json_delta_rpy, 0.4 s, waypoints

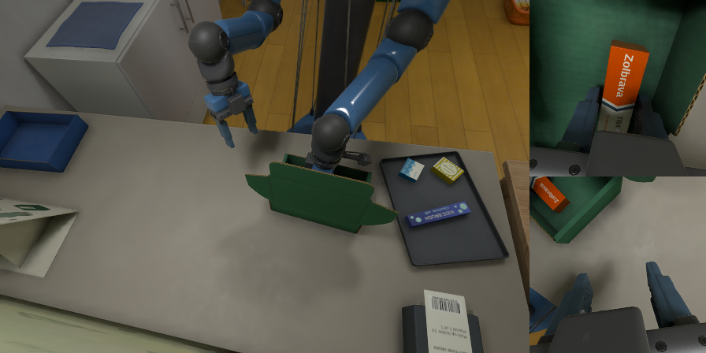R 492 -196 171, 27 23 -93, 79 -60 9, 60. L 511 18 33, 0 0 -100, -100 6 0, 40. Base. Camera 877 20 719, -45 -20 -87, -26 96 -9

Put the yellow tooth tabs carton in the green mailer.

{"right": {"position": {"x": 0.1, "y": 0.1, "z": 0.0}}, "left": {"position": {"x": -0.1, "y": 1.0, "z": 28.6}, "grip": 0.80}}
